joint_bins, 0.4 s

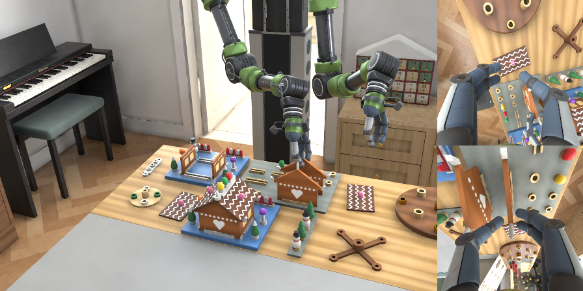R joints -50 32 70 -24 -67 -121, 516 279 134, 0 25 -97, -100 1 1, 20, tips 0 -19 145, 12 17 146, -12 18 146. L joints 45 5 121 36 -91 127, 449 489 204, 17 12 -98, 95 -29 12, 30, tips 0 24 145, 12 -23 146, -12 -24 147. Torso joints 655. Base. Camera 1863 635 951, -79 -39 -48, -41 91 -7

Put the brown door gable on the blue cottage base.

128 128 126 127 131 129 41 128 128 128 128 128 128 128 128 128 128 128 128 128 128 128 61 128 128 128 128 128 128 128 128 128 128 128 128 128
